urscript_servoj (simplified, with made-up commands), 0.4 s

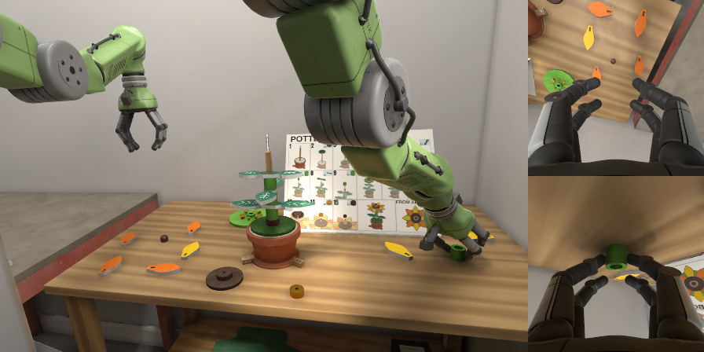R joints 21 25 -3 45 153 34 109, 622 -442 32, 53 -37 -77, 57 82 0, 27, tips 18 -21 146, 18 22 146, -18 21 146, -18 -21 146. L joints 18 -8 70 50 58 -146 -25, 499 331 284, -1 0 -100, -42 91 0, 45, tips 19 30 147, 18 -30 147, -18 -30 146, -18 30 146. Torso joints 827. Base. Camera -149 -307 402, 88 40 -26, 39 -92 -7
right: servoj([0.3583, 0.4430, -0.0571, 0.7806, 2.6618, 0.5858, 1.9026])
right: rq_move(201)
right: set_thumb([0.018, -0.021, 0.146])
right: set_index([0.018, 0.022, 0.146])
right: set_middle([-0.018, 0.021, 0.146])
right: set_ring([-0.018, -0.021, 0.146])
left: servoj([0.3095, -0.1442, 1.2173, 0.8734, 1.0182, -2.5441, -0.4322])
left: rq_move(165)
left: set_thumb([0.019, 0.030, 0.147])
left: set_index([0.018, -0.030, 0.147])
left: set_middle([-0.018, -0.030, 0.146])
left: set_ring([-0.018, 0.030, 0.146])
set_torso([0.827])
set_base([0.000, 0.000, 0.0000])

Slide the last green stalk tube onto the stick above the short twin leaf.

right: rq_move(238)
right: set_thumb([0.018, -0.011, 0.143])
right: set_index([0.018, 0.008, 0.142])
right: set_middle([-0.018, 0.008, 0.141])
right: set_ring([-0.018, -0.007, 0.142])
left: set_thumb([0.019, 0.031, 0.147])
left: set_index([0.018, -0.031, 0.147])
left: set_middle([-0.018, -0.030, 0.147])
set_base([0.000, 0.000, 0.0002])
